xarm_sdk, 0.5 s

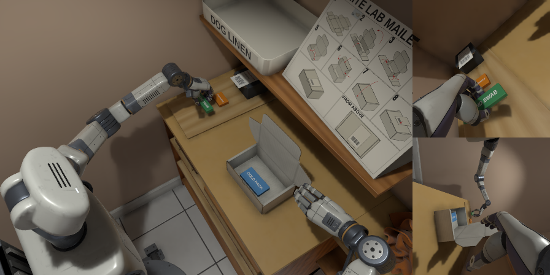R 613 -250 1010, 51 54 -67, -47 83 31, 94, tips 15 -8 124, 21 101 126, 4 101 125, -13 102 122, -28 101 104. L 682 398 861, 0 0 -100, -98 18 0, 29, tips 16 -23 124, 20 -67 126, 4 -66 125, -13 -66 122, -28 -63 109. Base. Camera 189 -404 1894, 30 50 -81, 79 -60 -8
right.set_servo_cartesian([613.1, -249.5, 1010.1, 155.1, 42.3, -167.7])
right.set_gripper_position(831)
right.move_thumb(15.1, -7.8, 124.4)
right.move_index(21.4, 100.8, 125.7)
right.move_middle(3.8, 101.4, 125.5)
right.move_ring(-12.7, 101.5, 121.7)
right.move_little(-27.6, 100.9, 104.2)
left.set_servo_cartesian([682.2, 398.3, 860.7, 179.8, 0.2, -100.3])
left.set_gripper_position(257)
left.move_thumb(15.9, -22.5, 124.2)
left.move_index(20.5, -66.6, 126.0)
left.move_middle(3.6, -66.5, 124.9)
left.move_ring(-12.9, -65.5, 121.8)
left.move_little(-27.6, -62.9, 109.5)
base.move(0.0, 0.0, 0.0)

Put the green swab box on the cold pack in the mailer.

right.set_servo_cartesian([613.2, -249.5, 1010.0, 155.1, 42.3, -167.8])
right.set_gripper_position(827)
right.move_thumb(15.4, -7.1, 124.6)
right.move_index(21.4, 100.7, 125.7)
right.move_middle(3.9, 101.6, 125.5)
right.move_ring(-12.6, 101.6, 121.7)
right.move_little(-28.4, 100.8, 104.1)
left.set_servo_cartesian([677.4, 379.6, 887.5, 179.6, 0.1, -99.6])
left.set_gripper_position(125)
left.move_thumb(16.4, -36.0, 121.2)
left.move_index(20.2, -57.8, 123.9)
left.move_middle(3.8, -63.9, 124.1)
left.move_ring(-12.6, -64.0, 120.9)
left.move_little(-27.5, -62.9, 109.5)
